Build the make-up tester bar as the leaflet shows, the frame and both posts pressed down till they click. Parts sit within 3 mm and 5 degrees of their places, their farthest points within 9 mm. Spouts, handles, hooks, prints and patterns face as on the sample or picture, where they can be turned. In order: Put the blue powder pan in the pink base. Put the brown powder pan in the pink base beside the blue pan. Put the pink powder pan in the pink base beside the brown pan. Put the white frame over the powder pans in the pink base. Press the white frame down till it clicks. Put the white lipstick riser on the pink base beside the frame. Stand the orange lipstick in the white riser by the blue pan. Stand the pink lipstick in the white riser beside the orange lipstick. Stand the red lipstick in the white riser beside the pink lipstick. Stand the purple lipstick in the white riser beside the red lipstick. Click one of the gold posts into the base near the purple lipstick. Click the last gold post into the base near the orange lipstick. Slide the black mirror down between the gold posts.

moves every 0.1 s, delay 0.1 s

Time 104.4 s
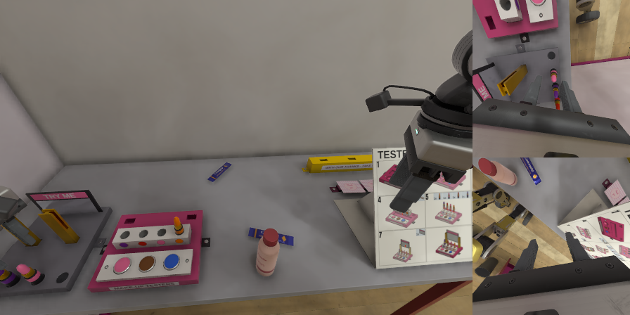C537 R567563305500600500552500585056e622532264 L391596294501600500472501404037e369533226

L497536499
L500534500
L501528501
L501521501
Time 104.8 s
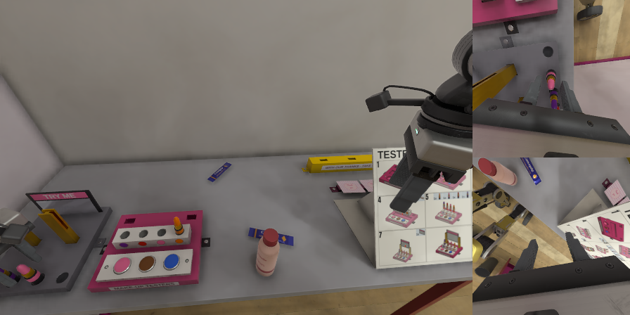C537 R567564305500600500552500585056e622532264 L389611294500600500472500404037e369534229

L500511500
hold
hold
hold
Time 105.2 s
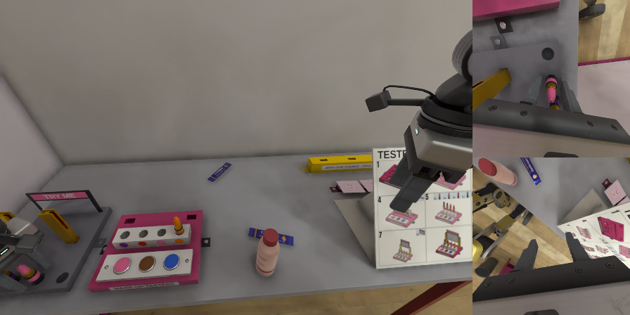C537 R567564305500600500552500585056e622532264 L389615294500600500472500404037e369534230

hold
L500500500500500500480
hold
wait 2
L500498500500500500497
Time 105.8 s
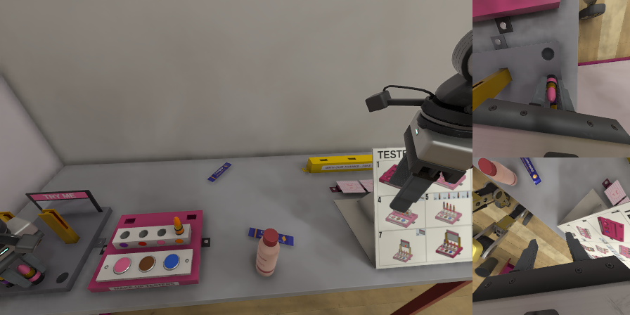C537 R567564305500600500552500585056e622532264 L389615294500600500472500404019e369534230

L500489500
L502477501
L509468503
Re499500500 L519464507e501490507
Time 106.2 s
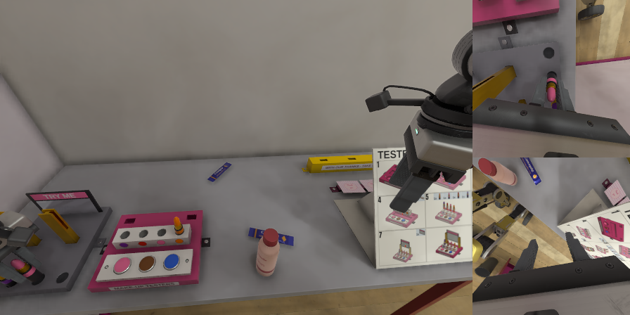C537 R567564305500600500552500585056e622532264 L391607295500600501472501404019e369533228

L531472512e503487520
L541482515e505488531
L545490517e508488537
L546493517
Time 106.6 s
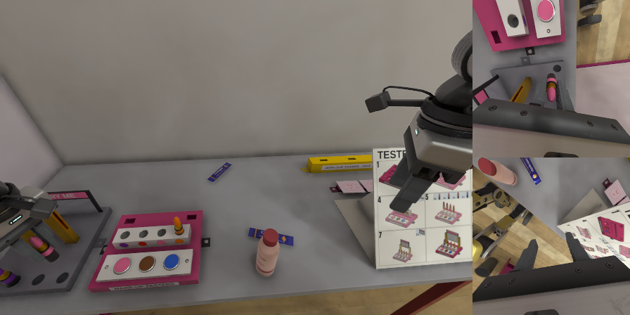C537 R567564305500600500552500585056e622533265 L407597301500600500472500404019e371528240

L546494517
L546494518
L545494518
L546494517e525488540
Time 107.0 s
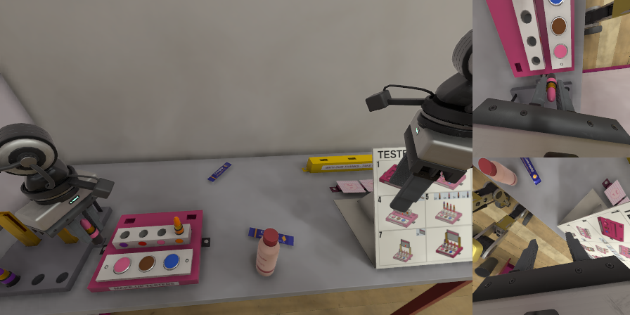C537 R567563305500600500552500585056e622533265 L428594309500600500472500404019e378523258

L546496517e528489539
L545498518
L539506515
L531515512
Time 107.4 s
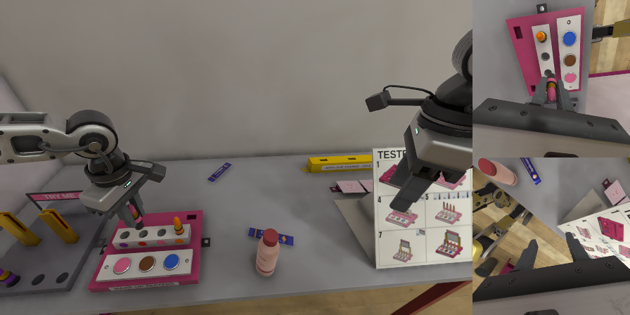C537 R567564305500600500552500585056e622533265 L447595316500600500472500404019e391521274

L518518507
L507516503
L501510500
hold
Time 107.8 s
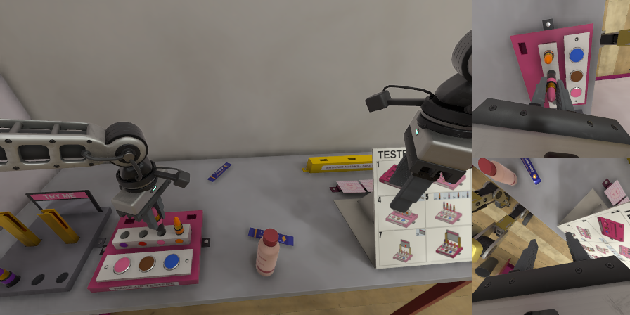C537 R567563305500600500552500585056e622533265 L452601318500600500472500404019e395524279

hold
hold
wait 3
L500504500
L500509500500500501500
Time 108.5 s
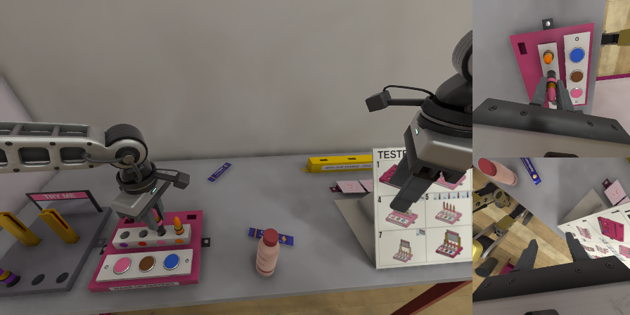C537 R567564305500600500552500585056e622533265 L452602318500600500472500404019e395524279

L500510500
L500509501
L500510501
L500511500
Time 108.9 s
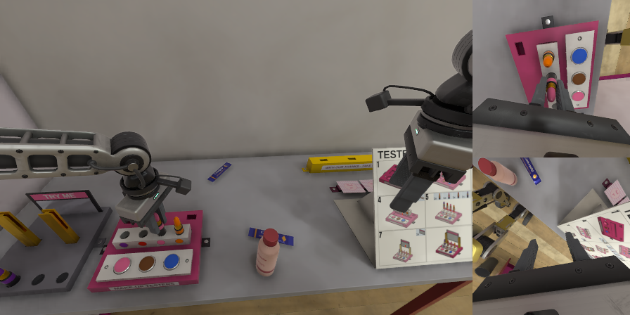C537 R567564305500600500552500585056e622533265 L452606318499600500472500404019e396526280

L500511500
L500509500
L500505500
hold
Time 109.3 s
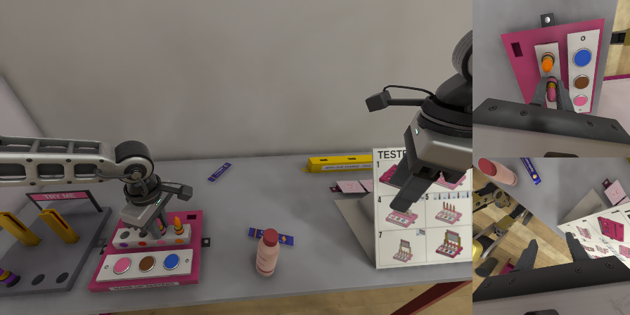C537 R567564305500600500552500585056e622533265 L452610318499600500472500404019e396528281

hold
L500501500500500500518
hold
hold
hold
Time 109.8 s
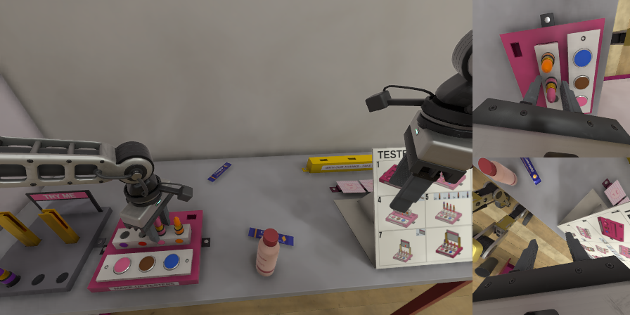C537 R567564305500600500552500585056e622533265 L452610318499600500472500404037e396528281

L500492500
L500479500
L499465499
L498455499e496476492
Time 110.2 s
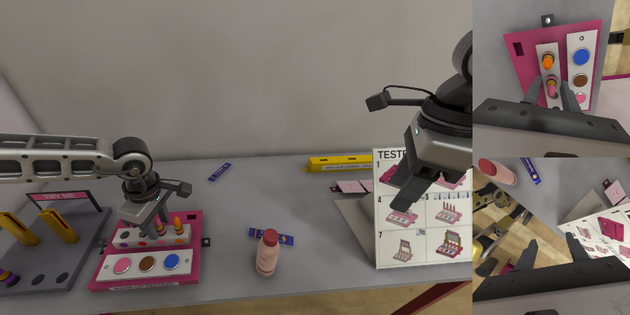C537 R567564305500600500552500585056e622533265 L452604318499600500472500404037e395525279

L487456496
L470466491
L456480487
L450492486
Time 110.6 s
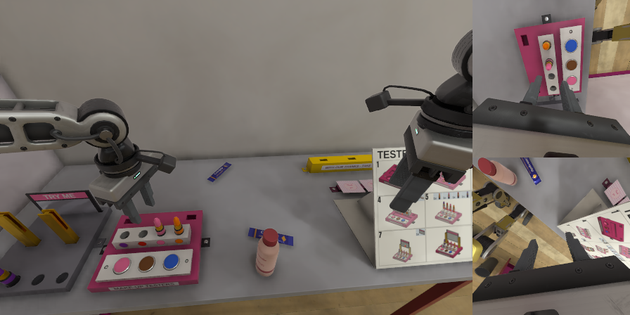C537 R567564305500600500552500585056e622533265 L443587315499600501472501404037e386518268

L449500485
L448502485
L447501485
L448501485
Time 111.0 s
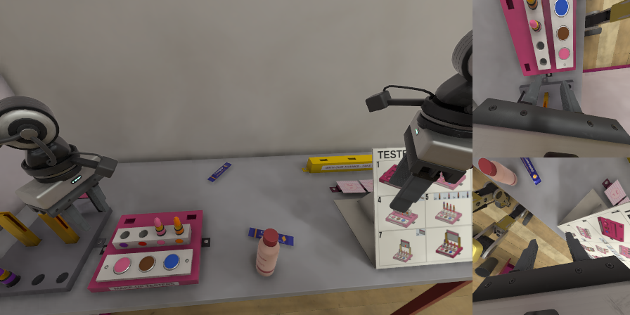C537 R567564305500600500552500585056e622533265 L420586308500600501472500404037e374523250

L448501485500499500500
L448501485
L448501485
L448501485
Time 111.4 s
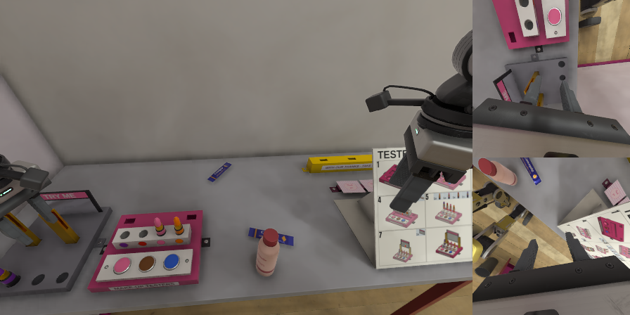C537 R567564305500600500552500585056e622533265 L397587302500600501472501404037e369529233

L449502485
L451505485
L455511487
L461519489
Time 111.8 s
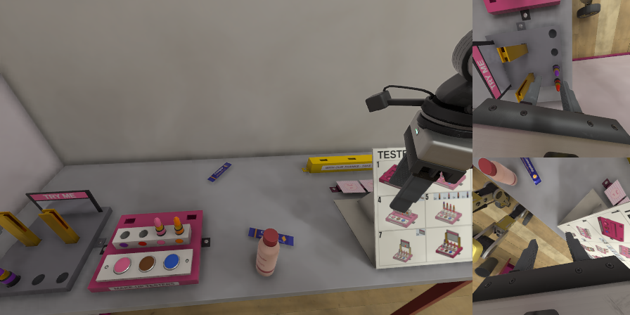C537 R567564305500600500552500585056e622533265 L375589295500600501473501404037e368533222

L472527492
L486534496
L495537499
L499537500
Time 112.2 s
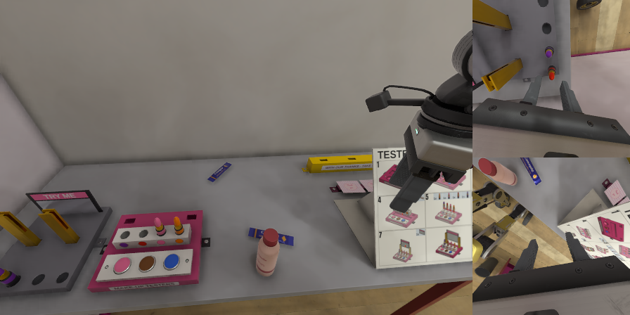C537 R567564305500600500552500585056e622533265 L364601292500600500473500404037e368534221

L500533500
L500526500
L500516500500500500500
L500506500
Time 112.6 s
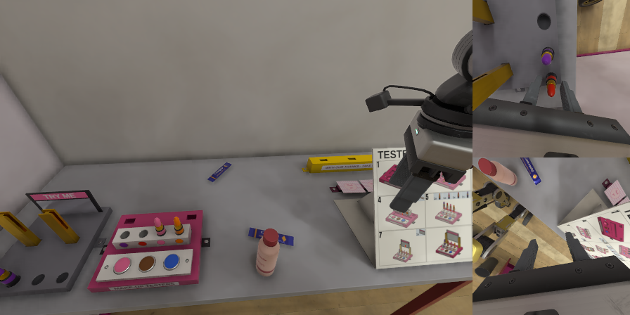C537 R567564305500600500552500585056e622533265 L364615292500600500472500404037e369535224

L500501500
hold
hold
L500500500500500500480
hold
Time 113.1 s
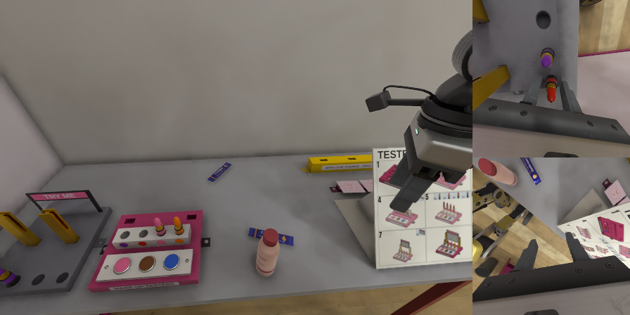C537 R567564305500600500552500585056e622533265 L364615292500600500472500404032e368535225

hold
hold
L500493500500500500497
L500481500
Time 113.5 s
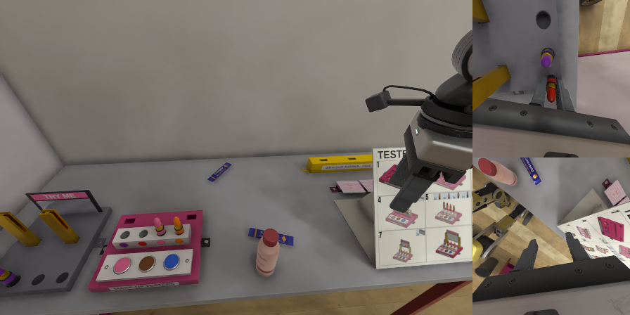C537 R567564305500600500552500585056e622533265 L364614292500600500472500404019e369535224

L502468501
L505458502
L513455504
L523458507
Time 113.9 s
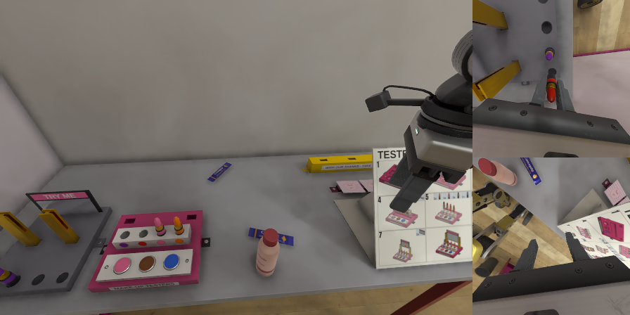C537 R567564305500600500552500585056e622533265 L367597293500600501473501404019e368534221

L533465511
L541474514
L545484514
Re500501500 L547492515e503487526
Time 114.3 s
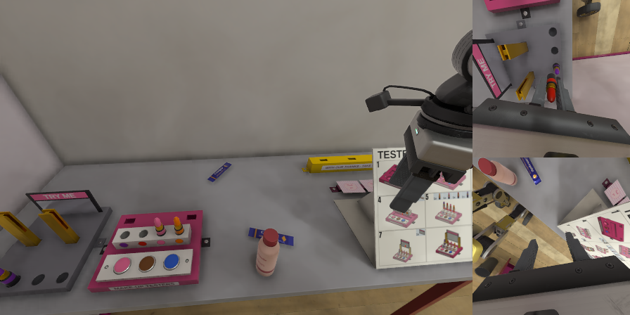C537 R567564305500600500552500585056e622533265 L384585298500600500472500404019e369532228

L548497516e505483530
Re501497499 L549499516e507487533
L549500515e509491535
L549500515e511491536
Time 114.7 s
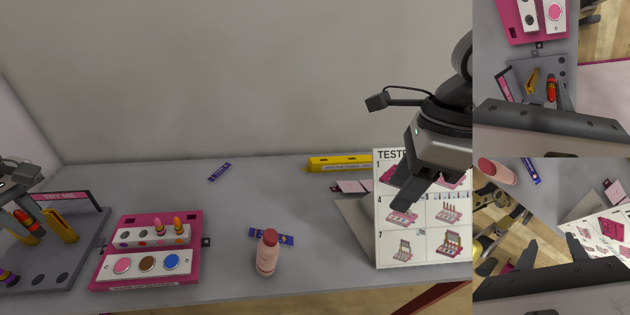C537 R567563305500600500552500585056e622532264 L406585305499600500472500404019e372526242

L549500516e514489537
L549502516
L547506516
L546512515
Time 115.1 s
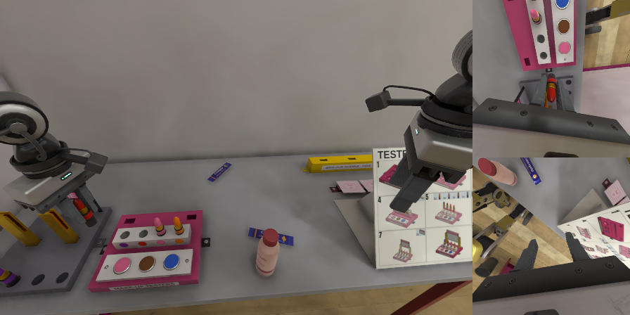C537 R567564305500600500552500585056e622532264 L427586312499600500472500404019e379522259

L540520513
L529529509
L517531506
L507525503
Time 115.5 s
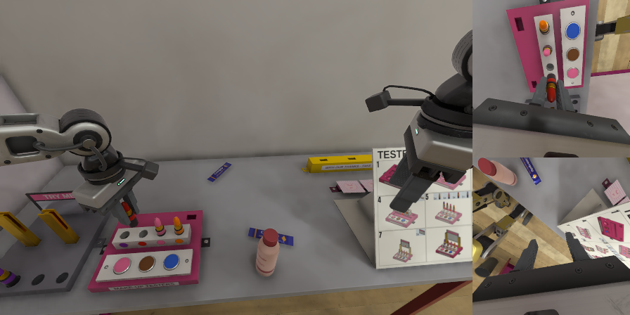C537 R567564305500600500552500585056e622532264 L441597317500600500472500404019e387525271

L501515500
L500506500
L500501500
hold
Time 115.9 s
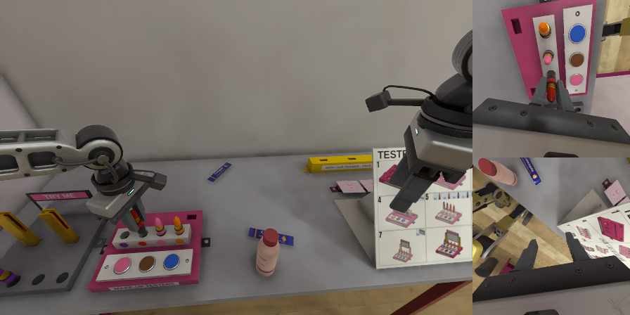C537 R567564305500600500552500585056e622532264 L441601317500600500473500404019e388527272

hold
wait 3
L500505500
L500509500
L500510500500500501500
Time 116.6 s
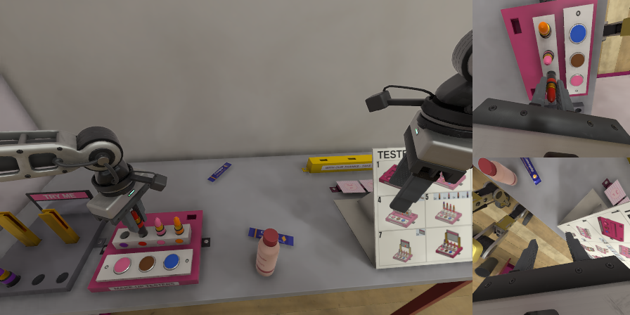C537 R567564305500600500552500585056e622532264 L441603317500600500472500404019e388528272

L500509500e503500503
L500510500
L500510500
L500511500
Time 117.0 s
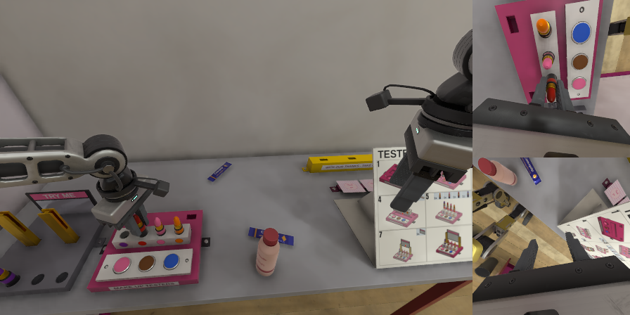C537 R567563305500600500552500585056e622532264 L441607317499600500472500404019e389529273

L500510500
L500505500
hold
hold
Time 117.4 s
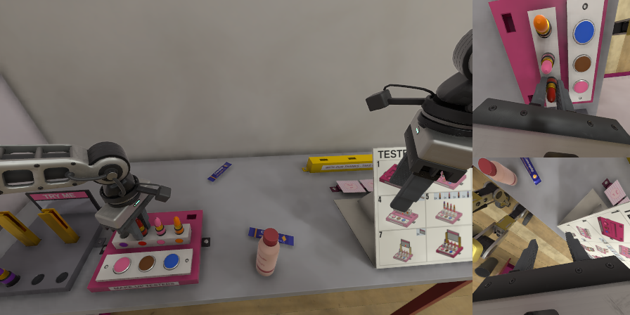C537 R567563305500600500552500585056e622532265 L441610317499600500472500404019e389530274

L500500500500500500518
hold
hold
hold
L500493500
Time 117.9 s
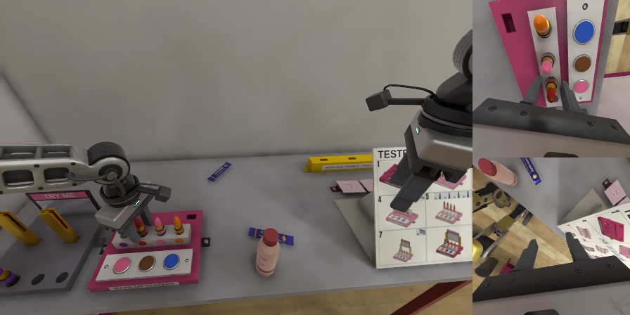C537 R567563305500600500552500585056e622532265 L441610317499600500472500404037e389530274

L500481500
L500466500
L498454499
L488456495500501500500
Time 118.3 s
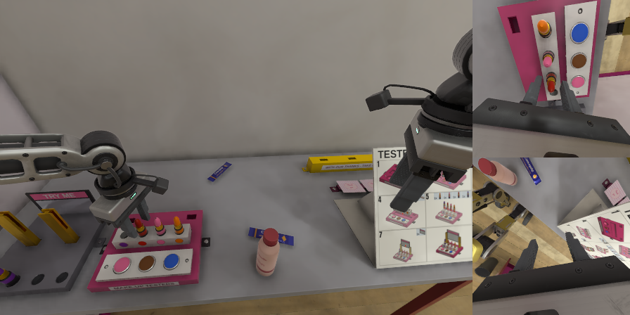C537 R567563305500600500552500585056e622532264 L441599317499600501472500404037e387524271

L471468489500502500500
L457483485499503500500e476495464
L452495482499504500500
L451501481500504500500
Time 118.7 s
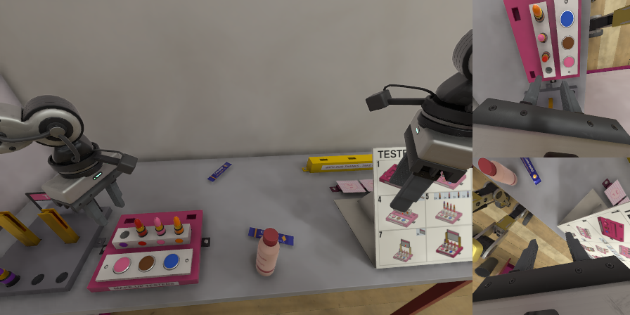C537 R567563305500600500552500585056e622532264 L427587312499600500469500405037e378522257

L450504481500504500500
L449504482499504500500
L449504482499504500500
L450504481500504500500
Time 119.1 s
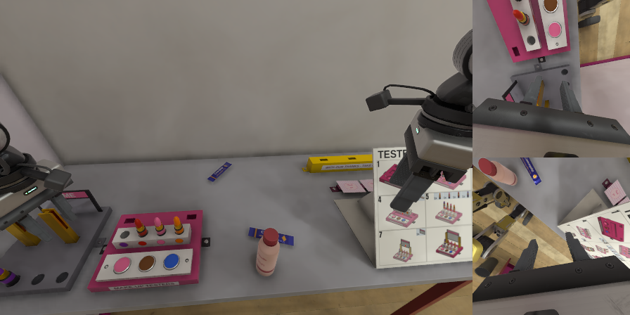C537 R567563305500600500552500585056e622532264 L405588303500600500463500407037e370528238

L451505482500504500500
L454509483500504501500
L459515485500503501500
L469523489500502500500
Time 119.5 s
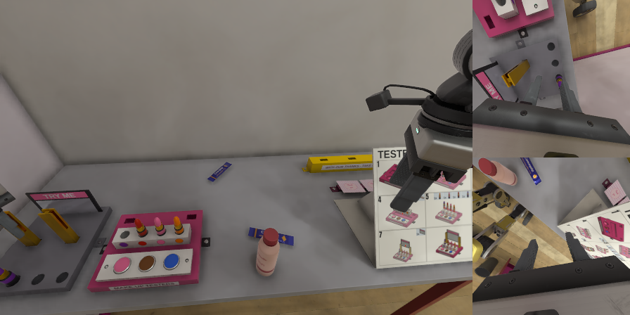C537 R567563305500600500552500585056e622532264 L384591296500600500458500409037e368533224

L483531493
L493535498500501501500
L498536500
L500533500
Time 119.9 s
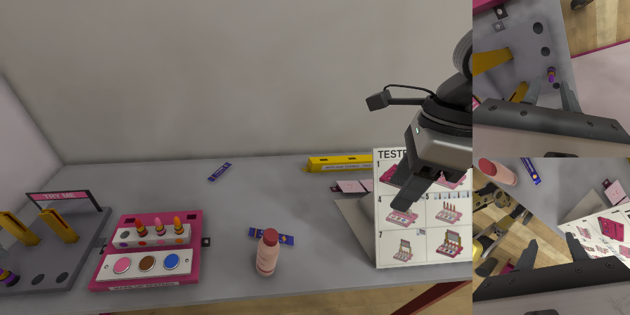C537 R567563305500600500552500585056e622532264 L377605293500600500456500410037e368534224

L501526500
L501516500
L500506500e499498504
L500501500e499497502
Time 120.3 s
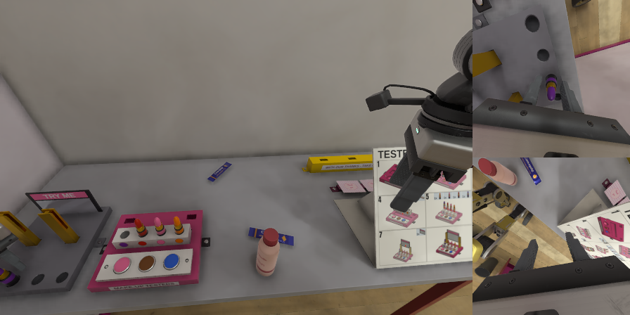C537 R567563305500600500552500585056e622532264 L377615293500600500456500410037e369535226

hold
hold
hold
L500500500500500500480
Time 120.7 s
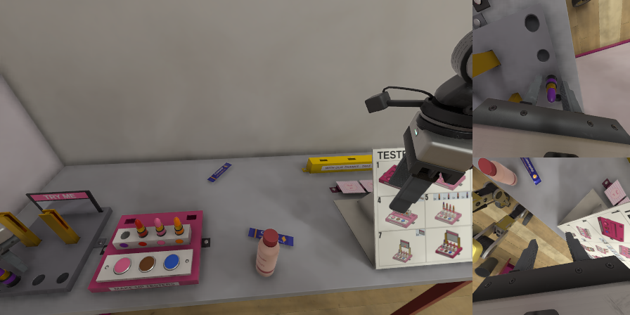C537 R567564305500600500552500585056e622533264 L377616293500600500456500410037e369535226

hold
hold
hold
L500493500
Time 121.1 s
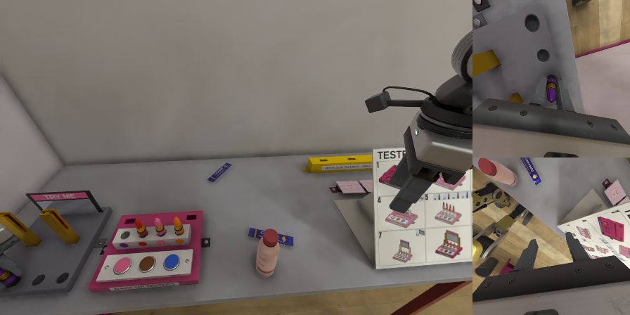C537 R567564305500600500552500585056e622533264 L377616293500600500456500410019e369535226

L500480500500500500497
L503467502
L509457504
L520457508
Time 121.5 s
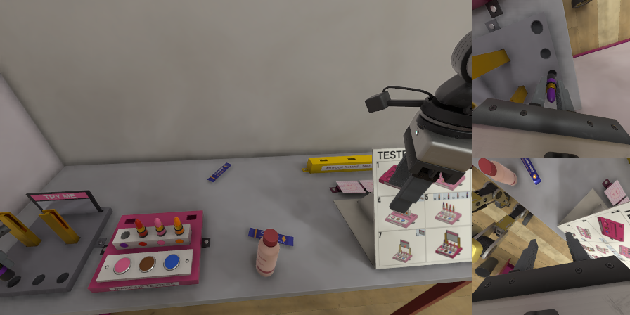C537 R567564305500600500552500585056e622533264 L379602294500600500456500410019e369534224

L532466514
L542477518e503489527
L547487520e505486535
L548494521
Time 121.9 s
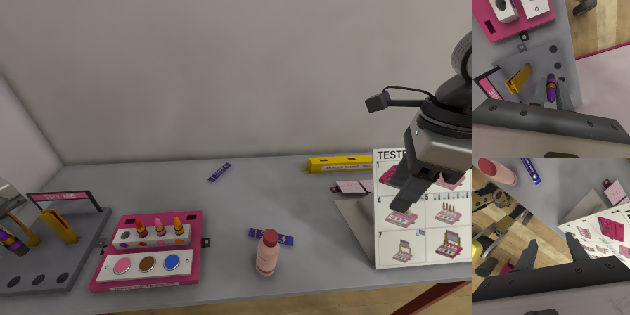C537 R567564305500600500552500585056e622532264 L396591301499600500456500410019e370529234

L549499521
L549501522
L549502522
L546508519e519493540
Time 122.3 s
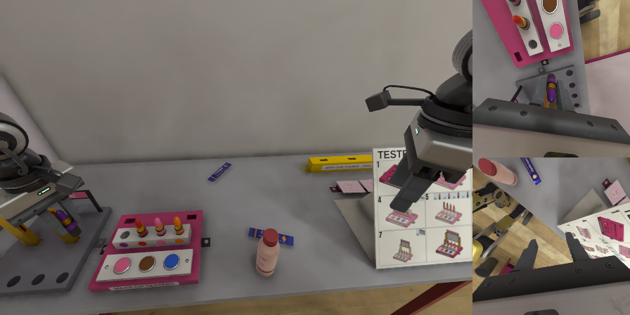C537 R567563305500600500552500585056e622532264 L417591311499600500456499410019e376525253

L539517517
L527522512
L513522506
L503515501
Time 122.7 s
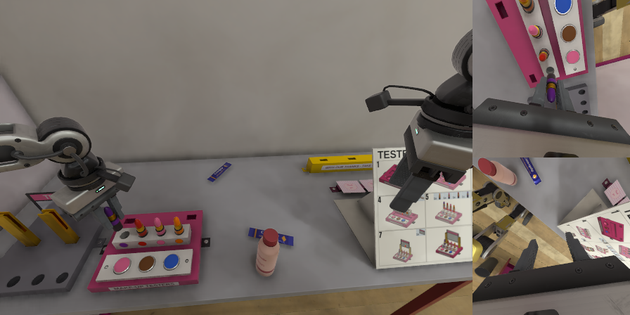C537 R567564305500600500552500585056e622532264 L430599316499600500456499410019e382526265

L500507500
hold
hold
hold
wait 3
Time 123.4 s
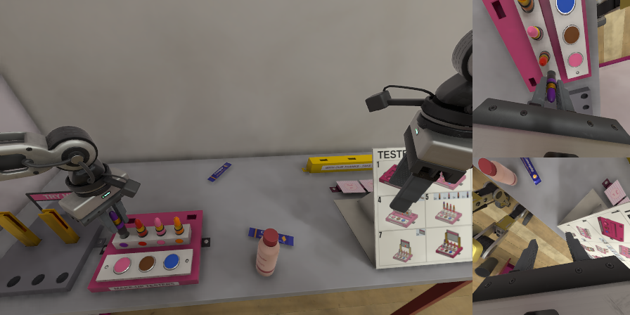C537 R567564305500600500552500585056e622532264 L430601316500600500456500410019e382527265

L500504500
L500509500
L500510500501500501500
L500509500
L500510500500500500500
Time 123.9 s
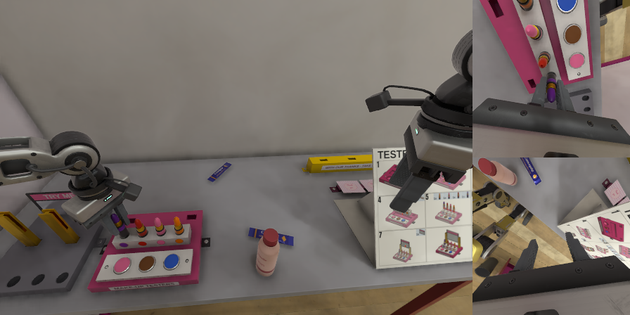C537 R567564305500600500552500585056e622532264 L430605316499600501456500410019e383528266

L500511500
L500511500
L500509500
L500505500
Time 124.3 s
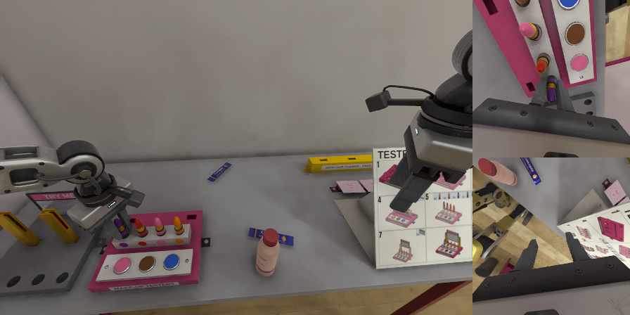C537 R567564305500600500552500585056e622532264 L430609316499600501456500410019e383530267

hold
hold
L500501500500500500516
hold
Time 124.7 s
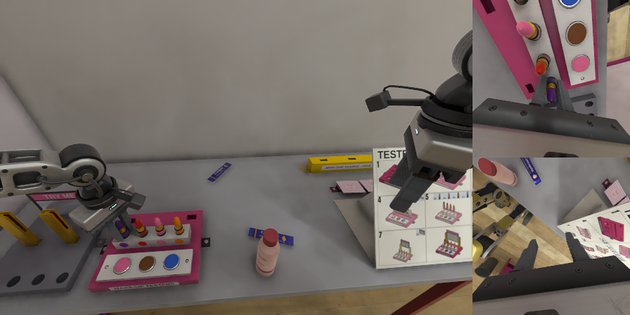C537 R567564305500600500552500585056e622532264 L430610316499600501456500410025e383531267

hold
hold
L500492500
L500479500
